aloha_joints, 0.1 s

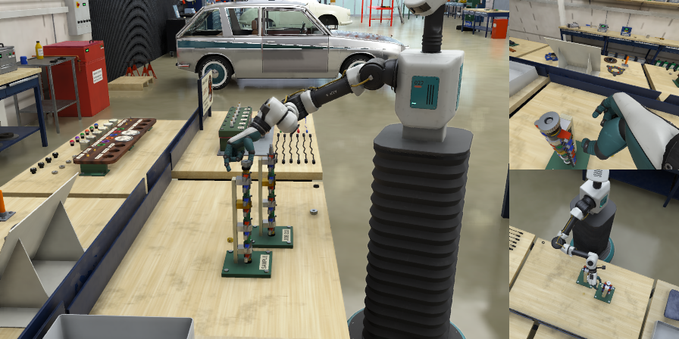R joints -4 65 114 24 -73 107, 473 -503 1055, 47 16 -87, 33 -94 0, 28, tips 16 17 124, 15 76 125, 6 43 74, -10 41 66, -22 39 59. Torso joints 411. Base. Camera 1877 212 1587, -86 -40 -32, -42 91 -1
[-0.075, 1.127, 1.998, 0.419, -1.270, 1.867, 0.29, 0.016, 0.017, 0.124, 0.015, 0.076, 0.125, 0.006, 0.043, 0.074, -0.010, 0.041, 0.066, -0.022, 0.039, 0.059, 0.411, 0.000, 0.000, 0.000]

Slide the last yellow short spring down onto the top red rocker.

[-0.086, 1.177, 1.792, 0.571, -0.976, 1.644, 0.28, 0.015, 0.018, 0.124, 0.015, 0.077, 0.126, 0.006, 0.043, 0.074, -0.010, 0.040, 0.066, -0.021, 0.039, 0.059, 0.411, 0.000, 0.000, 0.000]
